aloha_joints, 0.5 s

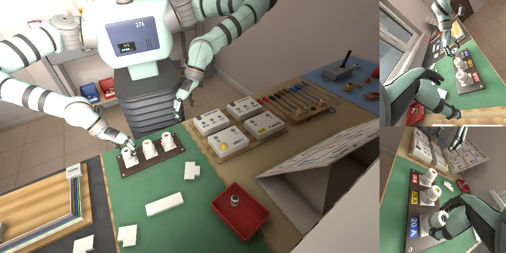R joints 80 64 -95 115 72 -34 33, 444 -126 64, -1 -1 -100, 55 83 -1, 42, tips 13 12 105, 17 67 105, 3 67 105. L joints 91 71 -94 130 74 -44 51, 411 110 151, 0 0 -100, -61 79 0, 70, tips 13 2 105, 18 -81 105, 3 -80 106. Torso joints 267. Base. Camera 946 19 584, -71 13 -69, 27 96 -9
[1.596, 1.239, -1.633, 2.261, 1.294, -0.761, 0.897, 0.87, 0.013, 0.002, 0.105, 0.018, -0.081, 0.105, 0.003, -0.080, 0.106, 1.393, 1.123, -1.652, 2.005, 1.262, -0.587, 0.575, 0.52, 0.013, 0.012, 0.105, 0.017, 0.067, 0.105, 0.003, 0.067, 0.105, 0.267, 0.000, 0.000, 0.000]

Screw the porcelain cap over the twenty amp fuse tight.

[1.593, 1.239, -1.633, 2.260, 1.293, -0.758, 0.895, 0.87, 0.013, 0.001, 0.105, 0.018, -0.081, 0.105, 0.003, -0.080, 0.106, 1.293, 1.018, -1.454, 1.691, 2.313, -0.970, -0.851, 0.52, 0.013, 0.012, 0.105, 0.017, 0.067, 0.105, 0.003, 0.067, 0.105, 0.267, 0.000, 0.000, 0.000]
